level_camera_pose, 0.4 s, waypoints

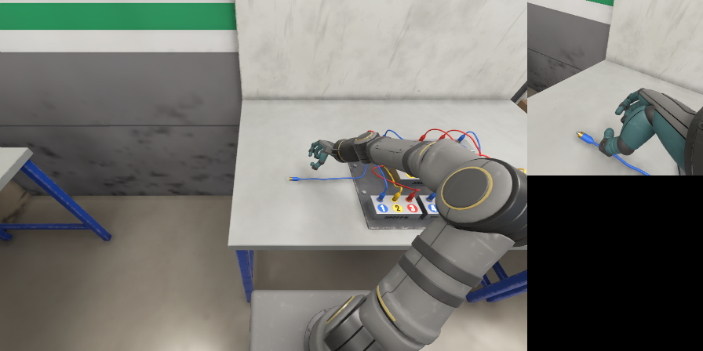R 149 562 532, -52 86 -2, -2 1 100, 18, tips 14 19 91, 14 60 92, 5 37 63. Base. Head 0 50. Camera 653, 0 77 64, 100 0 0
R537640383448586498498501600018t500500500i500500500m500500500 B500500500 E500500

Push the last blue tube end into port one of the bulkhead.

R537653383428570499499500600018i500501501
